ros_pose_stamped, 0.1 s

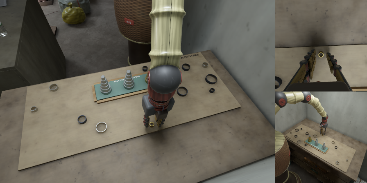R 633 383 53, 0 0 -100, 73 -68 0, 35. Camera 887 446 635, -50 -27 -83, -51 86 3
pose: {position: {x: 0.6330, y: 0.3834, z: 0.0533}, orientation: {x: 0.917, y: 0.399, z: 0.001, w: 0.000}}
gripper: {position: 0.0354}

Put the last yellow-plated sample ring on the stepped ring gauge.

pose: {position: {x: 0.6326, y: 0.3828, z: 0.0462}, orientation: {x: 0.917, y: 0.400, z: 0.001, w: 0.000}}
gripper: {position: 0.0094}
